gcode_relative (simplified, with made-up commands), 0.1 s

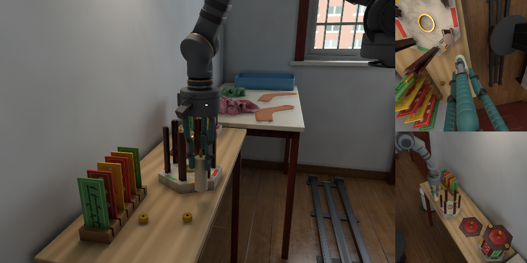R 595 -113 880, 0 0 -100, -86 -51 0, 33. Base. Camera 397 611 1214, 26 -91 -31, -96 -27 -1

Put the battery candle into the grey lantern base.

G91 G1 X0.0 Y0.0 Z8.1 A0.0 B0.0 C0.0 S27.6
